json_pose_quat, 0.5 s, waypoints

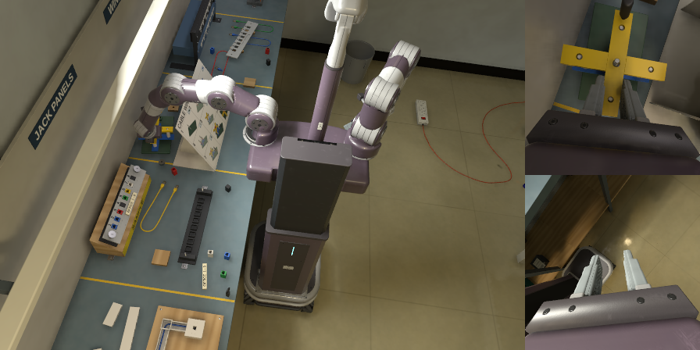R 304 -186 193, 34 37 -87, 73 -68 -1, 36. L 191 665 95, 52 9 -85, 16 -99 -1, 27. Base. Camera -970 136 1553, 57 2 -82, 11 -99 6
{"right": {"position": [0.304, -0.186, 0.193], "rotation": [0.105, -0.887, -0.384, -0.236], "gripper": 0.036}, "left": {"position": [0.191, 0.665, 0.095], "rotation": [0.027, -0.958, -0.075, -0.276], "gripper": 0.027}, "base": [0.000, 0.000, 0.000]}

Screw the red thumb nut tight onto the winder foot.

{"left": {"position": [0.190, 0.665, 0.097], "gripper": 0.041}}
